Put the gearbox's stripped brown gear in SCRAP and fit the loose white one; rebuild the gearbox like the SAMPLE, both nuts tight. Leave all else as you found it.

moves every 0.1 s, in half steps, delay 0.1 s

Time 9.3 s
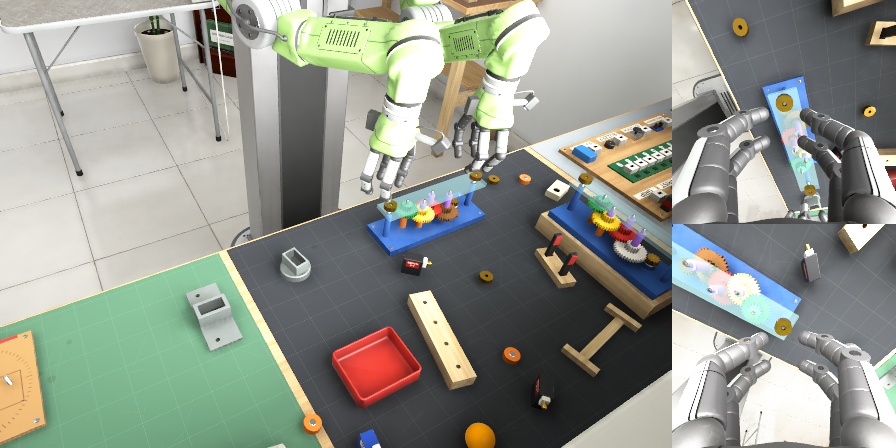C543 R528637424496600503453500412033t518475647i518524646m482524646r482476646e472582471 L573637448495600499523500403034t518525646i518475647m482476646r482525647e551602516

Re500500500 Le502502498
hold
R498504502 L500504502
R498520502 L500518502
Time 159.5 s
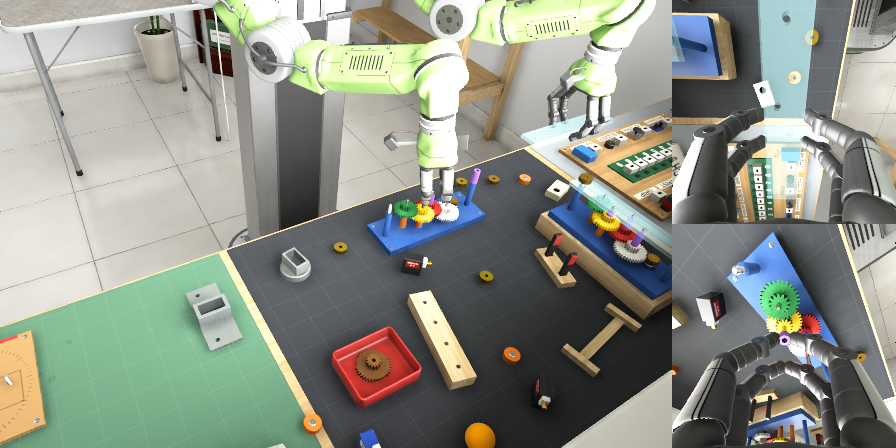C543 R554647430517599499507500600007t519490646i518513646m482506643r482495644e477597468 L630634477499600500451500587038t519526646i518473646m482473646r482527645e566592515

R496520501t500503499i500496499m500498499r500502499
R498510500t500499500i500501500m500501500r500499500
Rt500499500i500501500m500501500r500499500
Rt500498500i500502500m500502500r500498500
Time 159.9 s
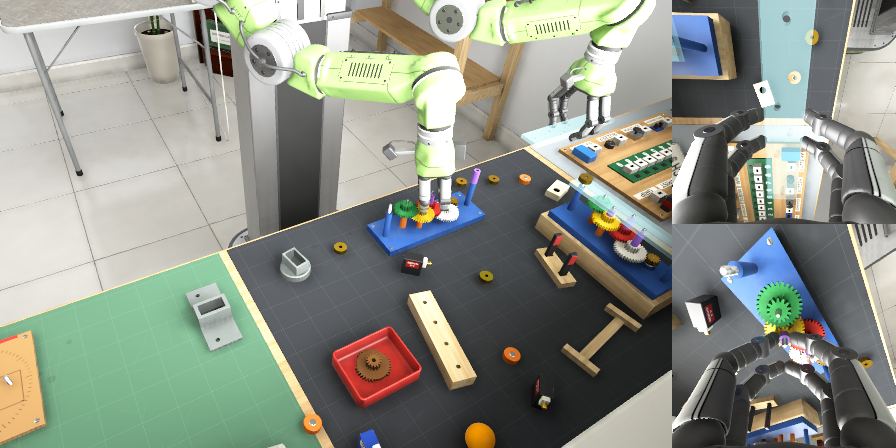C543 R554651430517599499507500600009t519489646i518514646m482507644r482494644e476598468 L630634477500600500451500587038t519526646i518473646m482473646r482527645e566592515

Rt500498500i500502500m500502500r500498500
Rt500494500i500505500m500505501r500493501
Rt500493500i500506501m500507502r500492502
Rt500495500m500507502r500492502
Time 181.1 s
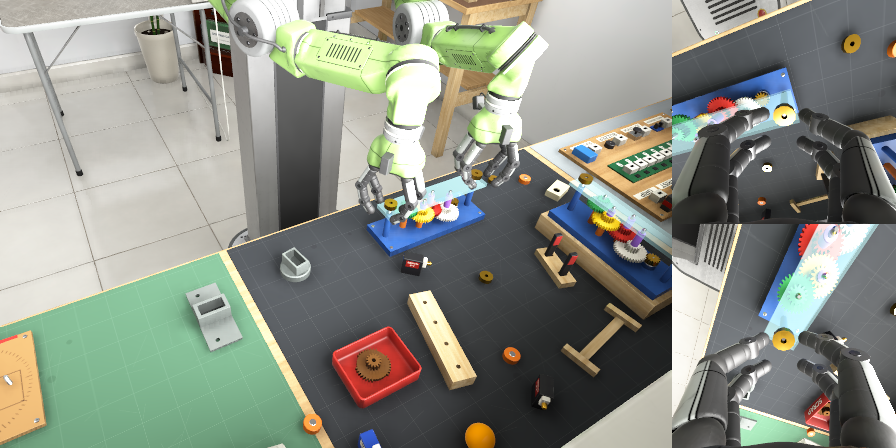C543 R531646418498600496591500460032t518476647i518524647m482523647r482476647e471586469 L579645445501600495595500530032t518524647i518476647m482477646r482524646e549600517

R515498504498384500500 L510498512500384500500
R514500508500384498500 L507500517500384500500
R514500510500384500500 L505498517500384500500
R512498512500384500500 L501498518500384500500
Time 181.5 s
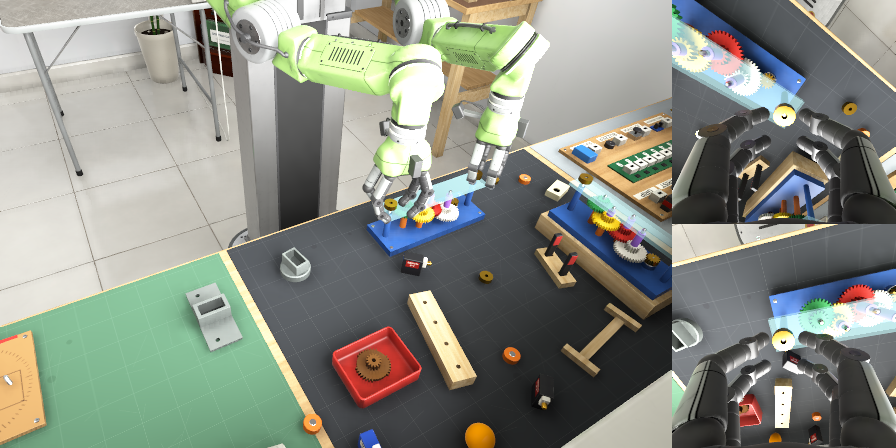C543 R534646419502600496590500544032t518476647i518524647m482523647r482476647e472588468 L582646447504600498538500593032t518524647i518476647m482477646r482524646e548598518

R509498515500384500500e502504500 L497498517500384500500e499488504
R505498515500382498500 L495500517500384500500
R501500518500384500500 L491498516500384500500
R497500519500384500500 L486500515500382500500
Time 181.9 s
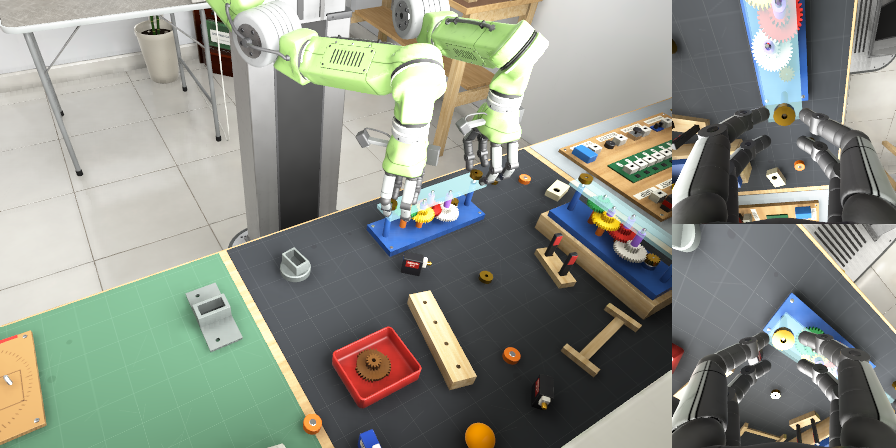C543 R537646422505600500512500599032t518476647i518524647m482523647r482476647e472590469 L581646451504600503444500583032t518524647i518476647m482477646r482524646e547593520

R495500519500384500500 L486500511500382500500
R493502516500384500500 L483502507500384500500
R488502512500384500500 L482502503500384500500e498486502
R486502511500384500500t500505500i500495500m500495500r500505500 L482502499500384500500t500494499i500505500m500504500r500496500
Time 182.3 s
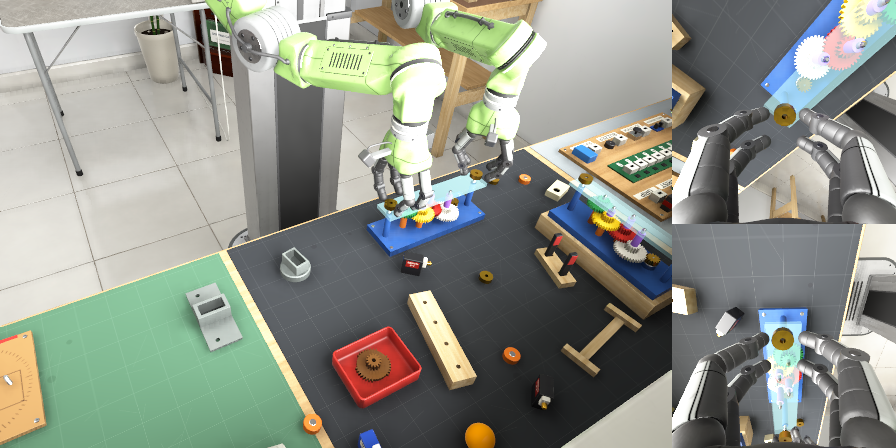C543 R536646425504600503440500580032t518476647i518524647m482523647r482476647e472592469 L578646453501600505402500520032t518524647i518476647m482477646r482524646e547589521

R483500509500384500500 L483500497500384500500
R487498506500410500500t500505500i500495500m500495500r500505500 L487498496500410500500t500494500i500505500m500504500r500496500
R492500503500456500500t500504500i500495500m500496500r500505500 L492498499500456500500t501500500i500505500m500504500r500496500
Rt500506498i500492497m500492497r500508497 Lt500501500m500504500r500496500
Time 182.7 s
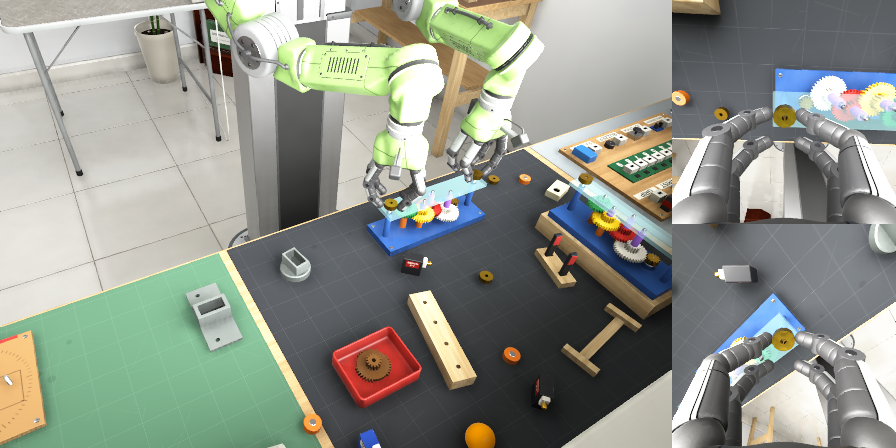C543 R533646427501600505401500513023t518481647i518520647m482519647r482480647e471595469 L575646453497600504417500444023t518519647i518480647m482480646r482521646e547586521

Rt500514494i500480491m500481492r500519492 Lt500495499i500505499m500504499r500496499
Rt500518492i500474488m500477489r500522489 Lt500486495i500517493m500515494r500485494
Rt500519491i500473487m500481490r500518490 Lt500478491i500528486m500525487r500475488
R498498500t500518492i500474488m500488494r500512494 Lt500477489i500531483m500525486r500475487
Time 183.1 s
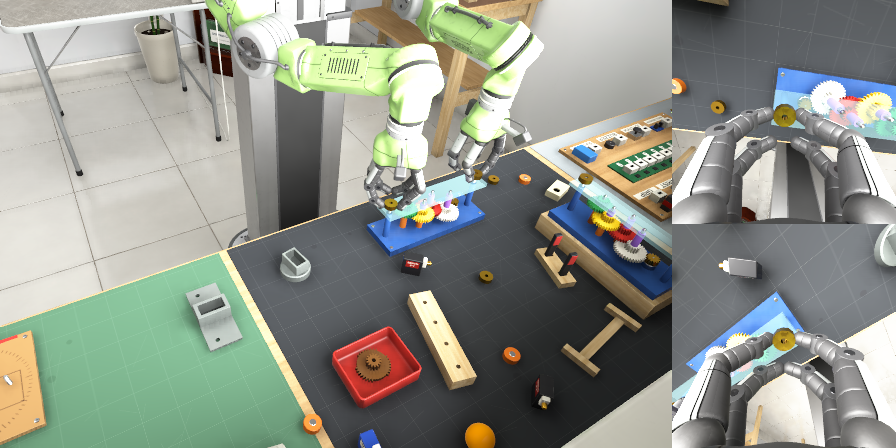C543 R533646427500600505400500508019t518483646i518518646m482506641r482494641e471596469 L575646452497600504420500440020t518518647i518482647m482487645r482514645e547585521

R496496503i500475489r500511495 Lt500478490i500530485m500516492r500484492
Rt500517493m500489495 L498498500t500480492i500527488m500513495r500488495
Lt500482492i500525489m500511495r500489495
Rt500516493i500477490m500490495r500510495 Lt500483493i500523490m500509496r500491496
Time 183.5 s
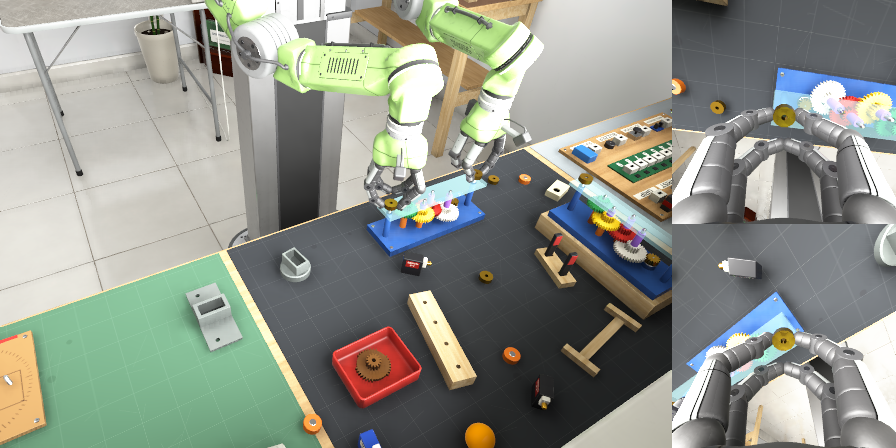C543 R533646427500600505400500508018t518483646i518517646m482505641r482494641e471595469 L575646452497600504420500440018t519517646i518483646m482495642r482506642e547585521

Ri500478490m500491495 Lt500486495i500520492m500506497r500494497
R500498500500508500500t500515493i500480491m500492496r500508496 L500498502500508500500t500488496i500517494m500503499r500497499
R506498499500548500500 L505498505500548500500t500489497i500515495m500501500r500498500
R510498496500592500500 L511500506500592500500t500490496i500514495m500500501r500499500
R511498494500612500500t500516493i500478490m500491495r500509495 L515500504500612500500t500492497i500511496m500498501r500501501
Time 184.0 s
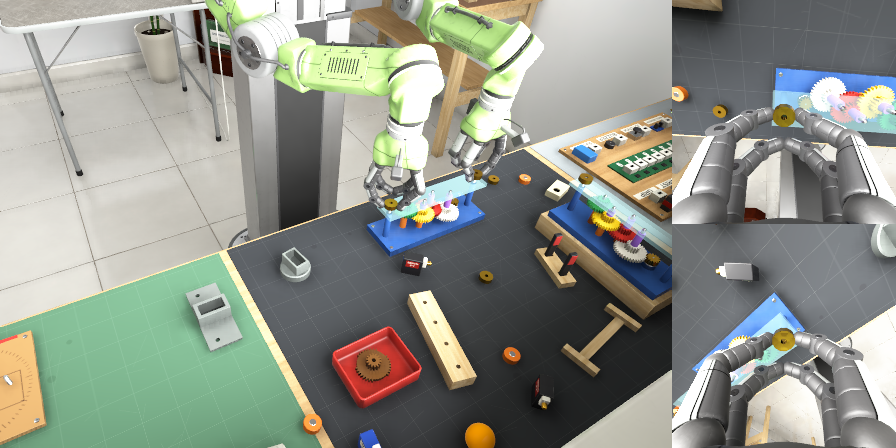C543 R533646427501600505403500523019t518483646i518517646m482505642r482494642e471595469 L575646453497600505412500453019t519517647i518482647m482494642r482507643e547586521

R510498490500618500500t500518492i500476489m500488494r500512494 L516500501500618500500t500494498i500509497m500496501r500504501
R508498488498618500500t500520491i500475488m500487493r500514493e500490500 L516500497500618500500t500495498i500507498m500495501r500505501e502526498
R506498487498618500500m500486493 L513500494500618500500i500506499m500495502r500506502
R502498486500616500500 L510498490500616500500i500507498m500498501r500503501
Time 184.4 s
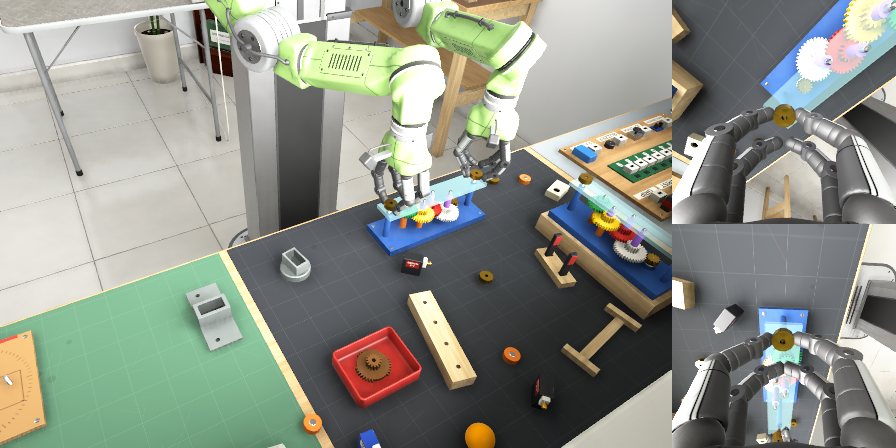C543 R536646425505600503454500589018t518482646i518517645m482505641r482494641e472592469 L579646453502600505407500536020t519518647i518482647m482491644r482510644e547590520

R497498484500616500500m500487493r500513493 L508500488500616500500t500491497i500512496m500504499r500496499
R493498485500618500500 L506500487498616500500t500488496i500517493m500509496r500491496
R489496486500618500500 L504498485500616498500
R488498488500616500500 L502498486500616498500t500492497i500510497m500499500r500501500
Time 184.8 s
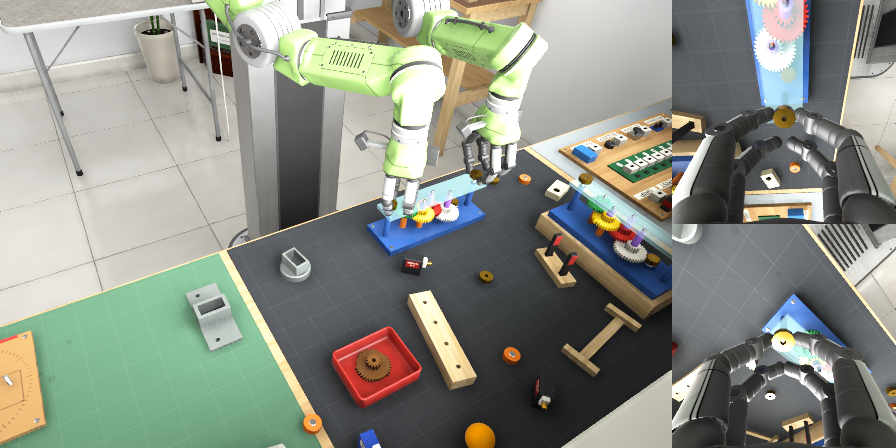C543 R536646421505600498538500592018t518483646i518517645m482505642r482494641e472589469 L581646450504600502467500595019t519518647i518482647m482492644r482509643e548594519

R486498490500616500500t501518492i500476489m500488494r500512494 L497498484500618500500i500509497m500496501
R483498495500616500500 L493500485500618500500t499493498i500508498r500503502
R481498497500618500500 L489500486500618500500t499492498i500510497m500499501r500501501
R480498501500616502500 L486498488498616500500t499489496i500513495m500503499r500497499
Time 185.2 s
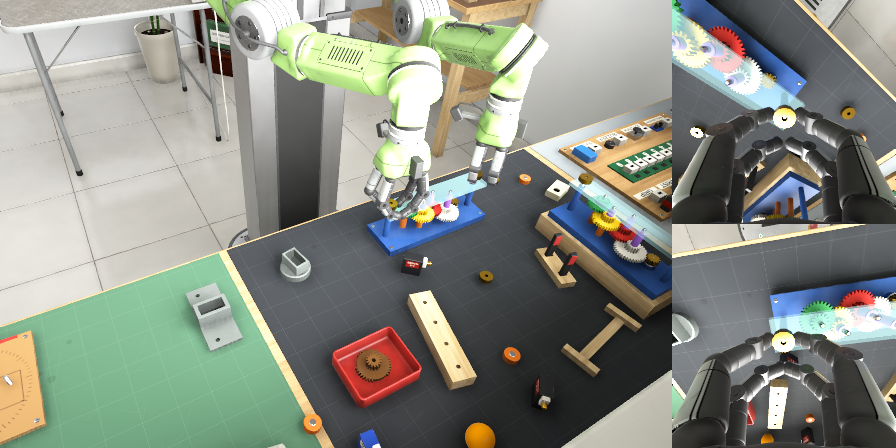C543 R534646418502600495595500530018t518483646i518517646m482505642r482494641e471586469 L581646447504600498552500585020t519518647i518482647m482491643r482510643e548597518

R483498505500616502500 L484500493498616500500m500504499
R483498509500616500500 L483500495500616500500t500490496i501511496m500502499r500499499
R484498513500616500500t500516493m500489495r500511495 L481498497500616498500t500492497i501509497m500498501r500502501
R486498515500618500500 L482498501498616500500i501509497m500497501r500503501
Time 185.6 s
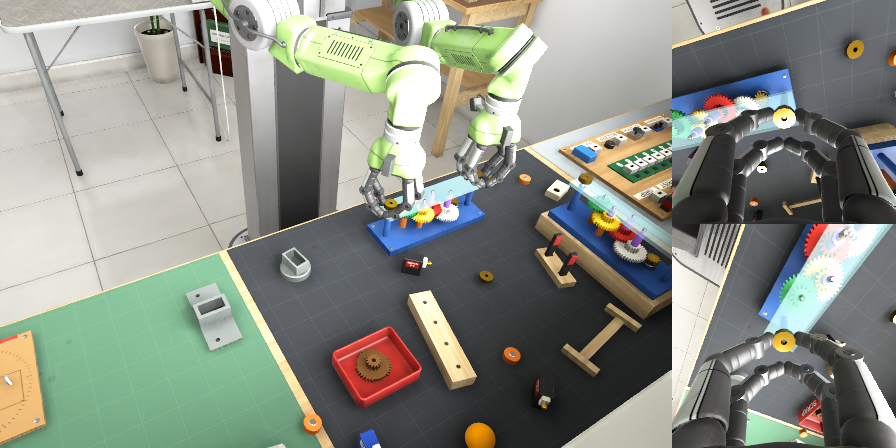C543 R530646419497600495584500446018t519483646i518517646m482505642r482494641e471582469 L578646445501600495599500515019t519517647i518482647m482493643r482508643e548600517

R491498516500616500500i500477490m500490495r500510495 L481500505498616500500t499493498
R493498517500616500500 L483500509500618500500t499492497i501510497m500499500r500501500
R497498519500618500500t500515493i500478490m500491495r500509495e500490500 L484500511500618500500t499490497i501513496m500503499r500497499e501522496
R501498518500618500500 L486500513500616500500i501513496
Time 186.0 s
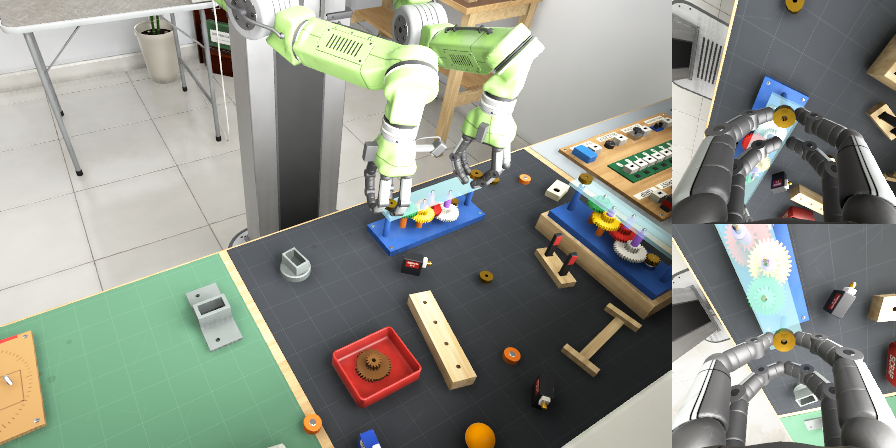C543 R528646422494600500502500400018t519483646i518518646m482505642r482494642e470577470 L575646446496600496567500426020t519518647i518482647m482491644r482510644e548604517

R503498518500616498500t500511496i500483494m500493497r500507497 L491500516500618500500t500492497i501510497m500502499
R507498515500616498500t500504499i500494498m500498499r500502499 L493500517500618500500t500498499i500504499m500499500r500501500
R508498513500608500500t500499500i500501500m500501500r500499500 L495500517500608500500t500501500i500499500m500497501r500503501
R506496509500568500500i500501500m500501500r500499500 L498498513500568500500t500502500m500496501r500504501
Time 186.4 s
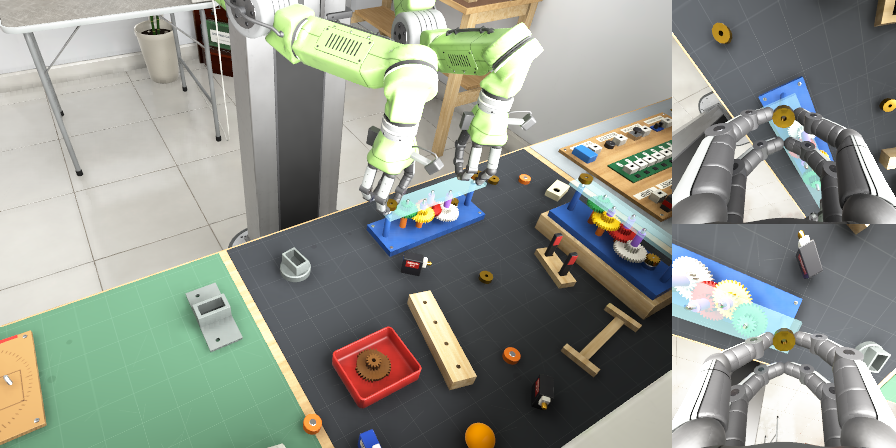C543 R529646425496600503432500427019t518483646i518518646m482506642r482494642e470577470 L573646449495600500497499400020t519517647i518481647m482493643r482508643e548605518

R501496504500518500500t500499500i500502500m500502500r500498500 L499496504500518502500t500502500i500498500m500496501r500504501
R493496497500456500500t500498500i500502500m500502500r500498500 L499496494500456502500t500503499m500496500r500504500
R488496492500408500500t500495500i500505500m500507501r500493501 L498498488502406500500t500505500i500495500m500492501r500507501
R490496488500388500500t500495500i500504500m500512503r500489503 L500498486500386500500m500491502r500509502
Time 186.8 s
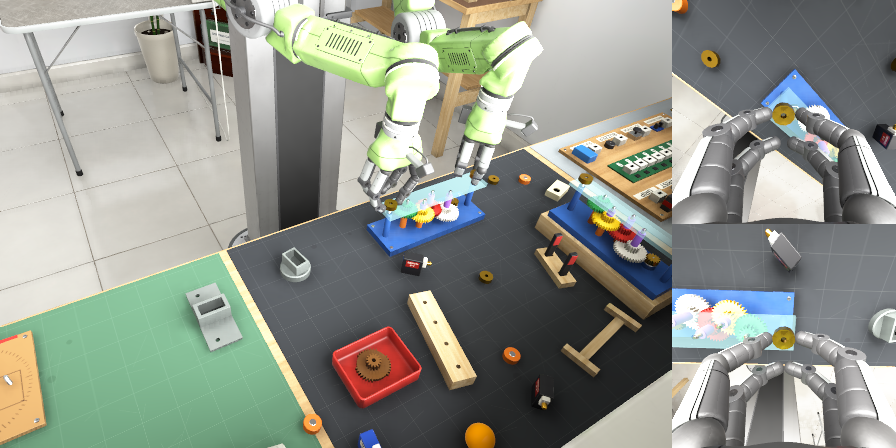C543 R529646426497600504421500438024t518480646i518520646m482508642r482491642e470577470 L573646450494600501481500402025t519520647i518479647m482488644r482513644e548605517

R491498485500382500500t500498500i500502500m500512503r500489503 L504498485500384500500i500498500m500491502r500508502
R495500485500382500500m500509503r500491503e502508498 L508498486500384500500r500506502e501496496
R497500484500382500500m500506502r500494502 L510498490500382500500m500496501e502498498
R502500486500382500500 L513498492500382500500
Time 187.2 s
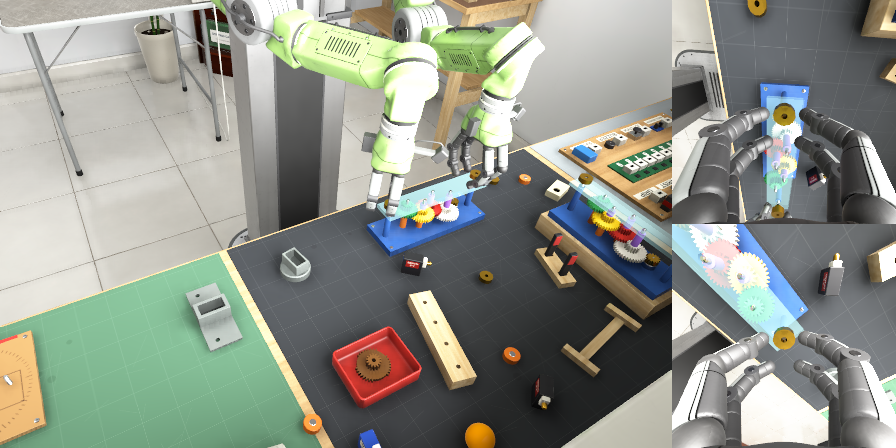C543 R528646423495600500495500400031t518476646i518524646m482520645r482480645e470580470 L574646446496600497562500422033t519524647i518476647m482479646r482521646e548603517

R506498487500384500500 L513498494500384500500r500501500
R510498488500384500500t500499500 L514498498500384498500r500501500
R512498490500384500500m500501500r500499500 L514500502500384498500m500499500
R513500494500382500500 L515498505498384500500
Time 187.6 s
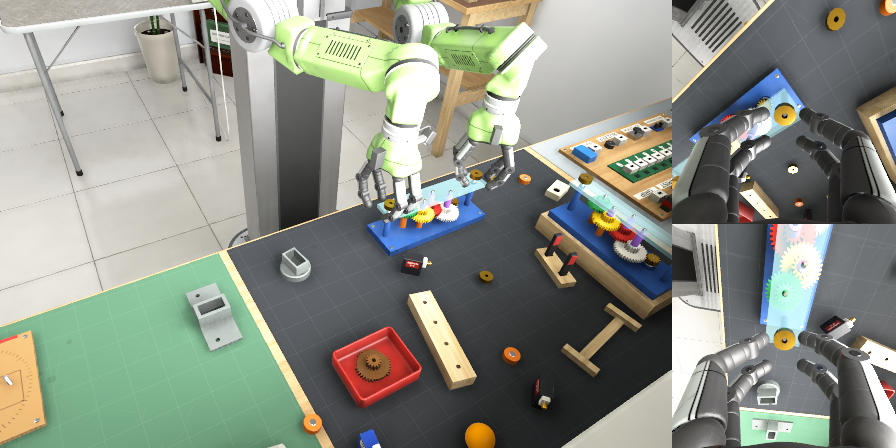C543 R530646419497600496581500441032t518476646i518524646m482523647r482477646e471585469 L578646445501600495600500509033t519524647i518476647m482477646r482523647e548600517

R514500498500382500500 L514498510498382500500
R514498502500384498500e502508498 L512498512500382500500e500492502
R515498504500384498500 L509500515500384500500
R514500508500384500500 L505500515500384500500
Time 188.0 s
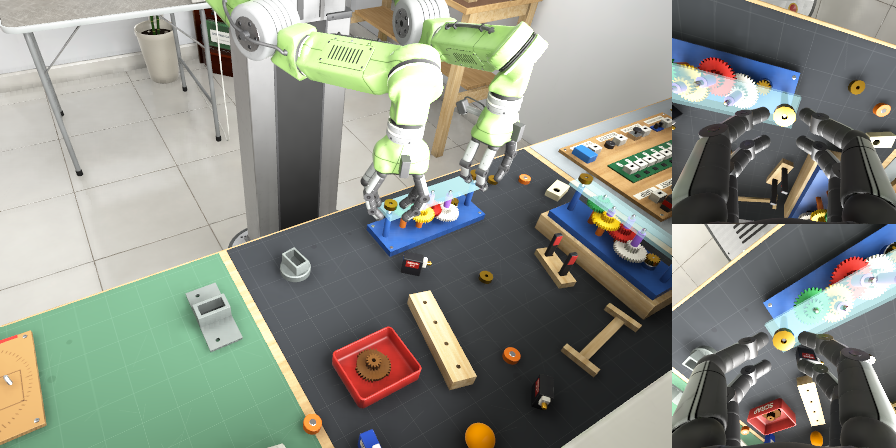C543 R533646418501600495599500513032t518476646i518524646m482524647r482476646e471587469 L581646446504600496565500576033t519524647i518476647m482476646r482524647e548598518

R514498512500384500500 L503498518500384500500
R511498514500382500500 L499498518500384500500
R507500515500384500500 L495498517500384500500
R503500518500382498500e502506500 L493498516500382500500e499486504
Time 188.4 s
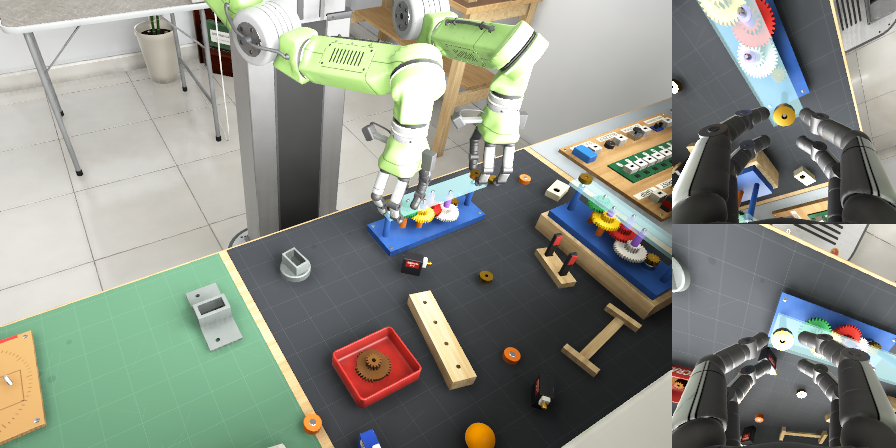C543 R536646420504600498553500585032t518476646i518524646m482524647r482476646e472589468 L582646450505600501484500599033t519524647i518476647m482476646r482524647e548594519

R499498518500382498500 L490500514500384500500
R497500517500384500500 L486500513500384500500
R495502515500384500500 L484502511500384500500
R491502516500384500500 L483502505500384500500
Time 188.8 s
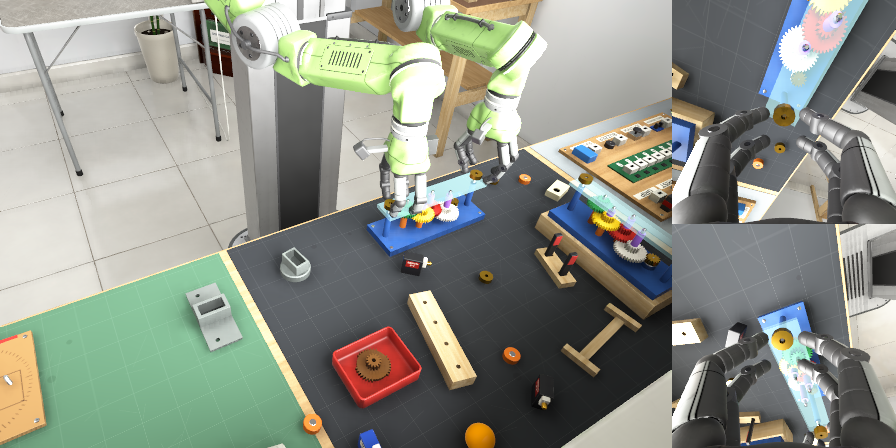C543 R536646424505600502469500595032t518476646i518524646m482524647r482476646e472591469 L580646453503600505414500551033t519524647i518476647m482476646r482524647e547590520

R486502515500384500500t500502500i500498500m500497500r500503500 L482502501500384500500t500496500i500504500m500502500r500497500
R483500509500384500500t500504500i500495500m500495500r500505500e498506500 L482500499500384500500t500494500i500506500m500505500r500495500e498486502
R485500507500392500500t500504500m500495500 L483500497500392500500t500494500i500506500r500495500
R489500504500432500500t500504500i500495500m500495500r500505500 L489500498500432500500t500495500i500505500m500505500r500495500
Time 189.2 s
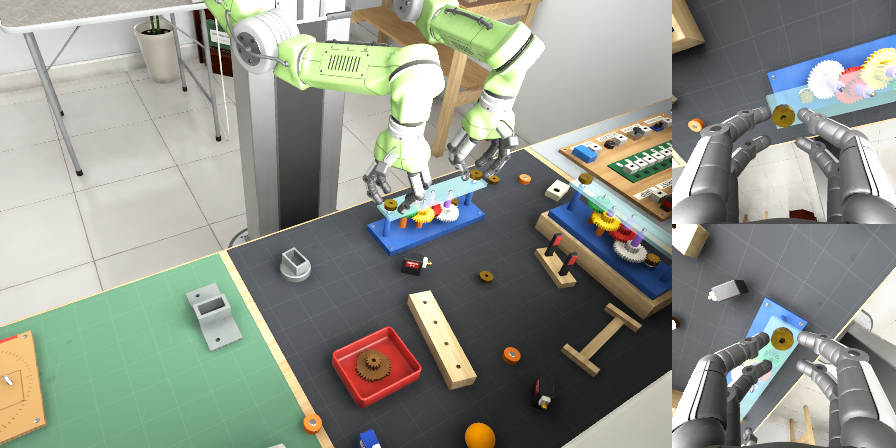C543 R534646427502600505407500537028t518478646i518522646m482522647r482478646e471593469 L576646453498600505406500467026t519521647i518479647m482478646r482521647e547586521

Rt500504500i500496500m500496500r500504500 L496500501500474500500t500499500i500502499m500502500r500499500
R498498500500496500500t500503499i500495498m500495498r500505498 Lt500491496i500514494m500511496r500488495
Rt500511496i500484494m500485494r500515494 Lt500483493i500525489m500521491r500478490
Rt500518492i500475488m500477489r500523489 Lt500480491i500528487m500524489r500476488
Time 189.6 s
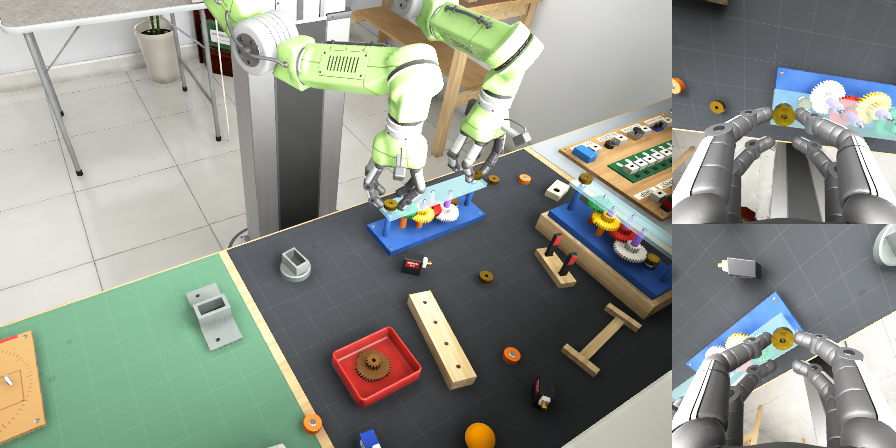C543 R532646427500600505400500507022t518480647i518518647m482516646r482484646e471594469 L575646453497600504420500440021t519518647i518481647m482483646r482516646e547585521

R500498500500510500500t500520491i500473487m500478489r500522489 L500498500500508500500i500527488m500515493r500485493
R506498499500550500500t500521491i500471486m500483491r500517491 L505498503500548500500t500482492i500525489m500511495r500489495
R511498496500592500500t500521491i500471486m500483491 L511498506500592498500t500484494i500523491m500509497r500492497
R513498494500612500500t500522490i500469484m500481490r500518490 L515498504498612498500t500485494i500522491m500507497r500493497
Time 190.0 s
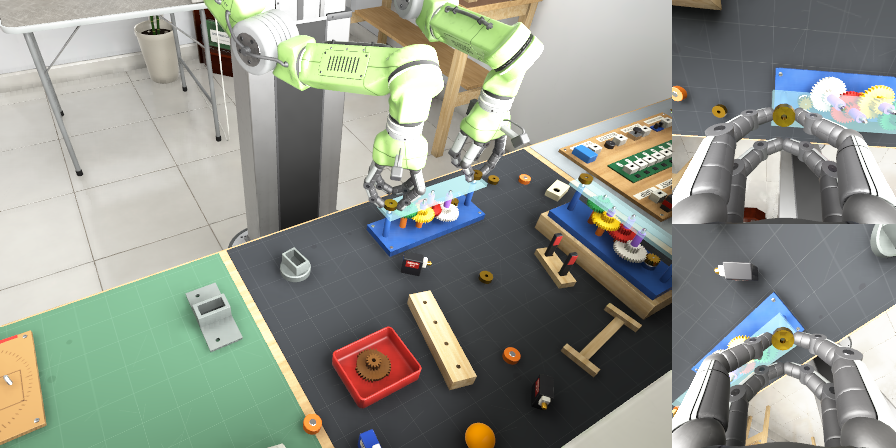C543 R533646427501600505403500523019t518482646i518517646m482505642r482495641e471593469 L575646453497600505412500453018t519517646i518483646m482494642r482505641e547585521

R510498490498616500500i500470485m500482491r500518491 L516498501500618500500t500486495i500520492m500506498r500495498
R508498486498618500500r500517491e500490500 L515498495500618500500t500491497i500513496m500498501r500502501e503526493
R505498485500618500500t500521491i500471486m500483491r500517491 L513498494500618500500t500492497i500511496
R502498486500618500500t500520492i500472487m500484492r500516492 L510498490500618500500i500510497m500497501r500503501
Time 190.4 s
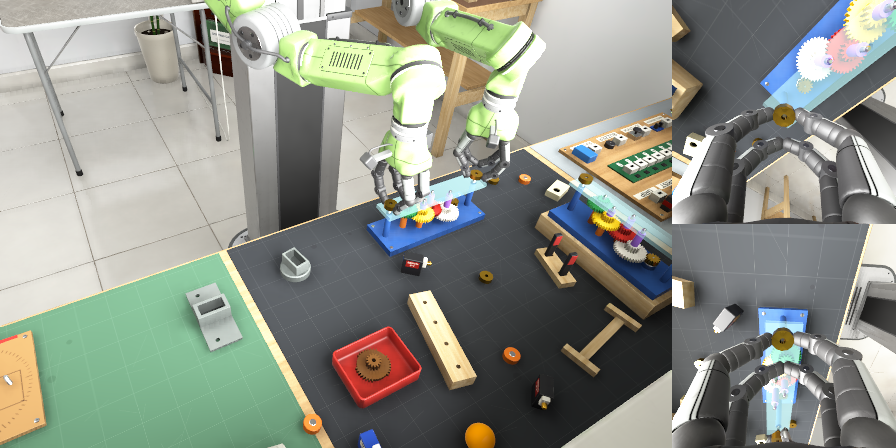C543 R536646425504600503453500588018t518482646i518516646m482505642r482495642e472591469 L579646453502600505406500535019t519517647i518482646m482493643r482506642e547589520

R497498484500616500500t501519492i500473488m500485492r500515493 L508498486500618500500t500493498i500510497
R493498485498616500500i500474488m500486493r500514493 L505498485500616500500r500502501
R490498488498618500500t501517493i500476489m500488494r500512494 L501500484500616500500t500491497i500512496m500501500r500499500
R486498490500618500500t500516494i500477490m500490495r500510495 L497500484498618500500
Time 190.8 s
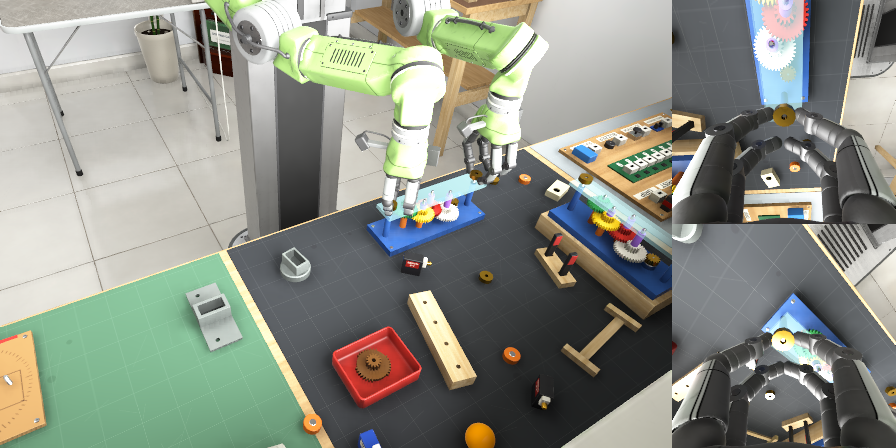C543 R536646421505600498538500593018t518482646i518517646m482505642r482494642e472588468 L582646450505600502467500595020t519518647i518482647m482491644r482509643e548594519

R484498491500618500500t500515494i500479491m500491495r500509495 L493498485498618500500i500511497m500501500r500499500
R481498495500616500500t500514495i500480492m500492496r500508496 L489498486500616498500t499492497i500510497m500499500r500501500
R480498499500616500500t500513495i500481493m500493497r500507497 L488500488500616498500t499493498i500508498m500497501r500503501
R480498501500616500500i500482493m500494497r500506497 L484500491500618500500t500496499i500503499m500492502r500507503
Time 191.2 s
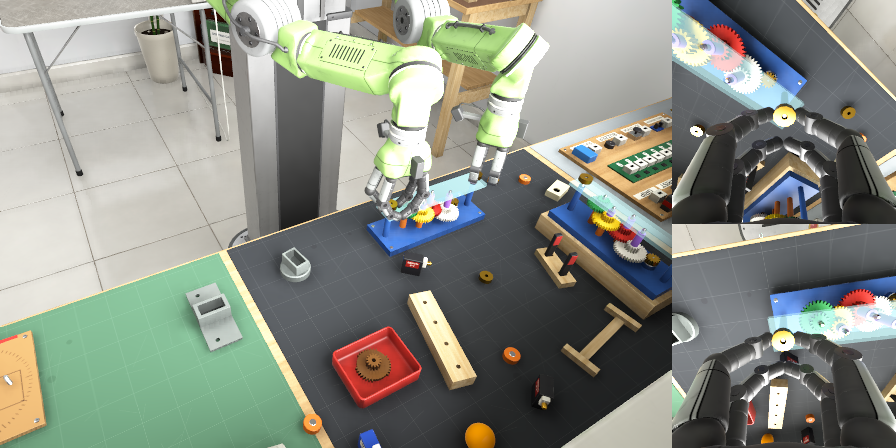C543 R533646418501600495598500520019t518482646i518517646m482505643r482494642e471583469 L581646446504600497560500580020t518518647i518482647m482491644r482508643e548598518

R481498505500616500500t500512495i500483493m500495497 L483500493500618500500t500495499i500505499m500495502r500505502
R481498509500616500500t500510496i500484494m500496498r500504498 L481500497500616500500t500494497i500506498m500498500r500502500
R484498513500618500500i500485494m500497498 L482500501500616500500t500491497i500508498m500503499r500497499
R487498517500618500500t500509497r500503499 L480500503500618500500
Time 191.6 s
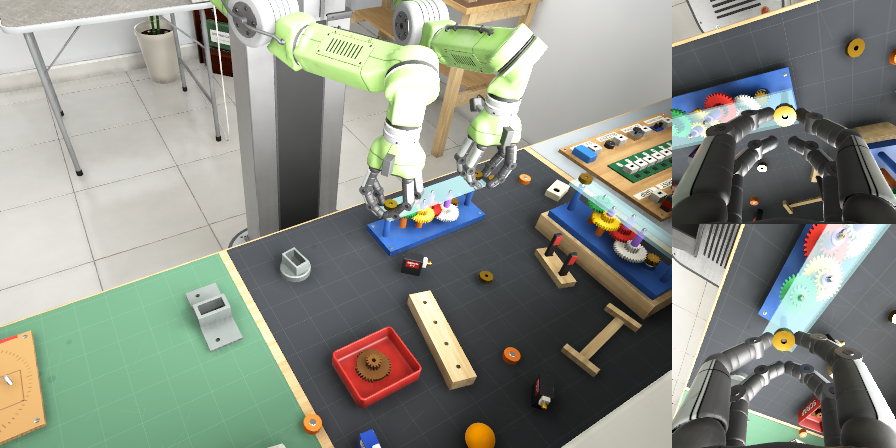C543 R530646419498600495584500446019t518482646i518518647m482506643r482494642e470580469 L578646444501600495599500515021t518519647i518482647m482486645r482513645e548600517

R489498518500616500500e500488500 L481500507500618500500t500488495i500513495m500507497r500493497e500522498
R493498519502616500500t500510496i500483493m500495498r500504498 L484498511500616500500i500514495m500507497r500493497
R497498519502616500500 L486500515500616500500t500489496i500512496m500504499r500496499
R501498518500616500500 L491498516500616500500m500501500r500499500
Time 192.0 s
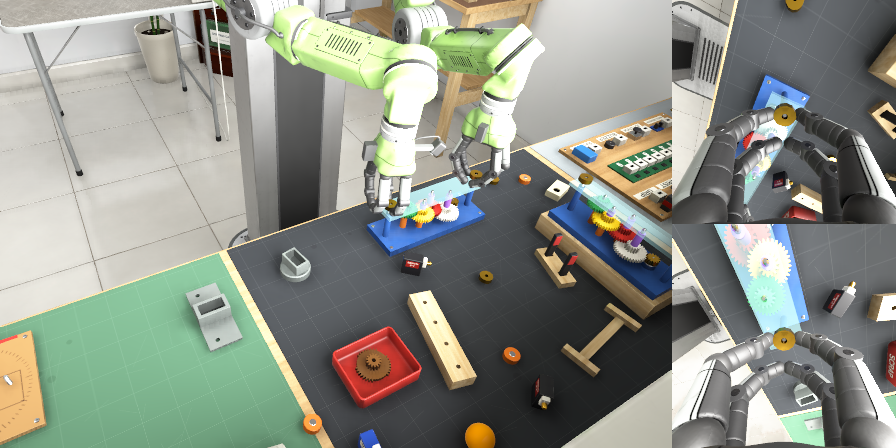C543 R528646422495600499512500401019t518483646i518518647m482506642r482494643e470578470 L574646446496600496575500433019t519518647i518483647m482492643r482507643e548603517

R505498519500616500500t500507497i500488496m500497499r500503499 L493498517500616500500t500492497i500509497
R509498517500616500500t500503499i500496499m500499500r500501500 L497498519498616500500t500497499i500503499
R511498514500608500500t500499500i500501500m500501500r500499500 L501498516498608500500t500501500i500499500m500500499r500500499
R506496509500568500500t500499500i500501500m500501500r500499500 L502498510500568500500t500501500i500499500m500499500r500501500
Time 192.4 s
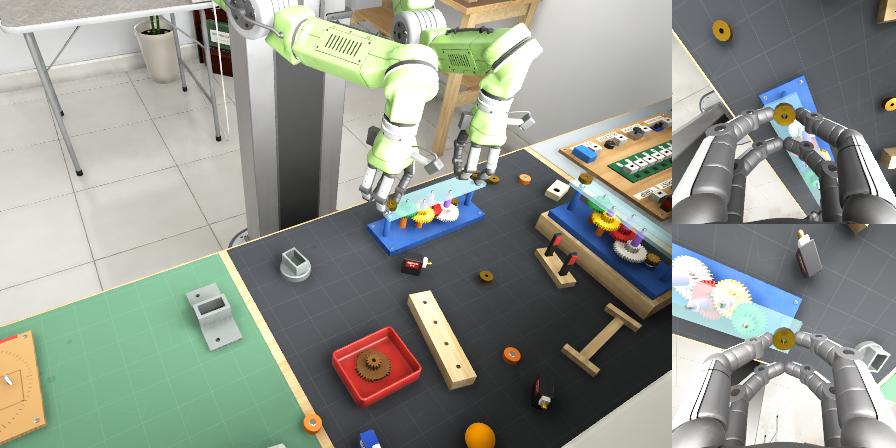C543 R529646425496600503432500427020t518482646i518518646m482507643r482493643e470578470 L573646449495600500497500400020t519518647i518482647m482492643r482507643e548605518

R501494504500518500500t500498500i500501500m500502500r500498500 L501496504500516500500t500502500i500499500m500498500r500502500
R493494495500456500500t500498500i500502500m500503500r500497500 L497496494500454500500t500502500i500499500m500497500r500503500
R490496490500408498500t500495500i500505500m500508501r500492501 L498496488500406500500t500505500i500495500m500492501r500509501
R490498488500386500500t500497500m500511502r500489502 L500498486500388500500i500496499m500490502r500512502
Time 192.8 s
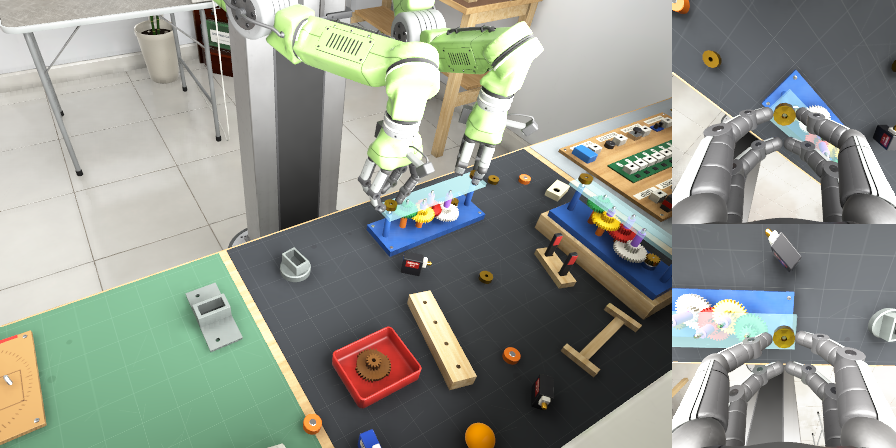C543 R529646426496600504421500438025t518480647i518521647m482509643r482491643e470578470 L573646450495600501482500402025t519521647i518480647m482490643r482508643e548605517

R492500487500384500500i500502500m500511503r500489503e502508500 L504498485500384500500t500502500m500490503r500512503e502496498
R495498485500384500500m500508502r500491502 L506498487500384500500m500492503
R497498484500382500500m500505502r500495502 L510498488500384500500r500505502
R502498486500382500500m500503501r500497501 L513498492500384500500m500497501
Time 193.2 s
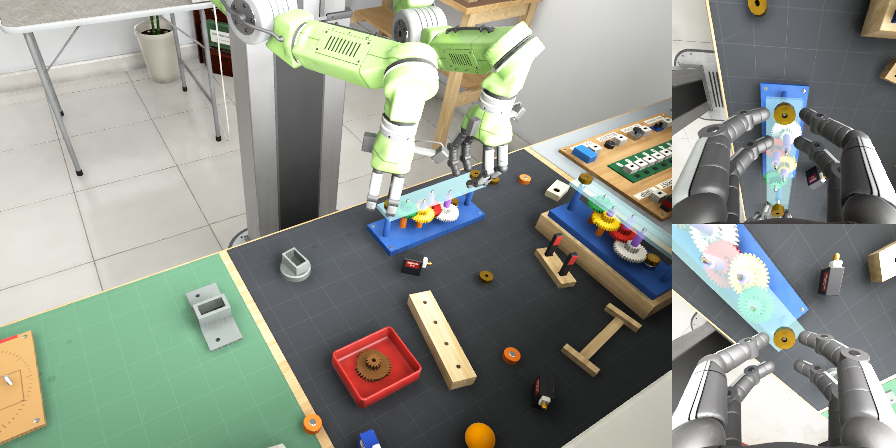C543 R528645423495600500495500400032t518476647i518524647m482520646r482479646e470580470 L574645446496600497562500422032t519524647i518476646m482479646r482521645e548603517

R506500487500384500500 L513498496500382500500
R510500488500384500500r500499500 L514498498500384500500r500501500
R510500490500384500500m500501500 L514500502500384500500m500499500
R513498494500384500500e502508498 L515500505500384498500e500494502
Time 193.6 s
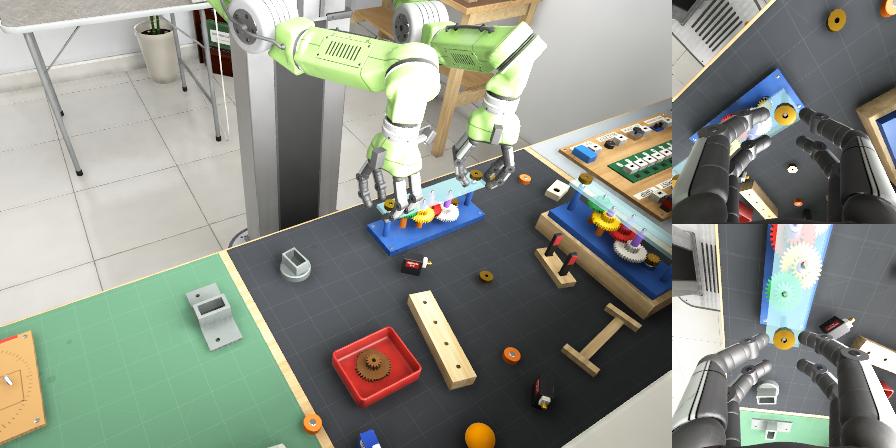C543 R530645419497600496581500441031t518476647i518524647m482523647r482477647e471585469 L578645445500600495600500509032t519524647i518476646m482477647r482523646e548599517

R514498498500384500500 L514500510500384500500e498494502
R516498501500384500500 L512498512500384500500e499488504
R517500503500382498500 L511498514500384500500e499486504
R514500508500382498500 L505498515500384500500
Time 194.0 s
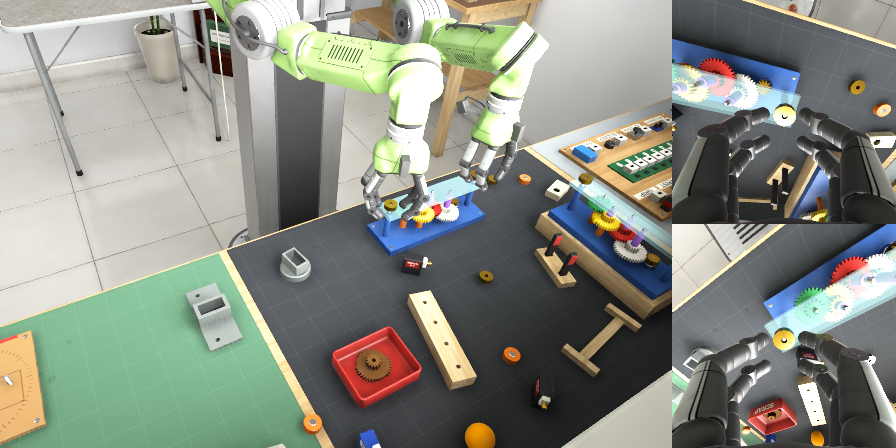C543 R533645418500600495599500513031t518476647i518524647m482524647r482476646e472587468 L581645446504600497566500576032t519524647i518476646m482476647r482524646e548598518

R512498512500384500500 L503498518500384500500
R509498515500384500500 L499500518500384500500
R507500515500384500500 L495500519500382500500
R503500518500384500500 L491498516500384500500
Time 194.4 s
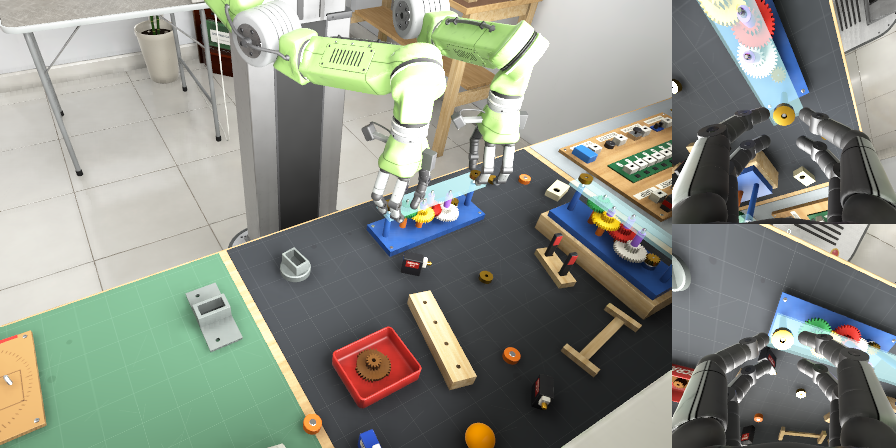C543 R536645420504600498553500585031t518476647i518524647m482524647r482476646e472590468 L582646450505600501484500599032t519524647i518476646m482476647r482524646e548594519

R501500518500384498500 L488498514500384500500
R497500517500382498500e498506500 L486500513500384500500e499486504
R493500517500382500500 L485502509500384500500
R489502516500384500500 L483502505500382500500
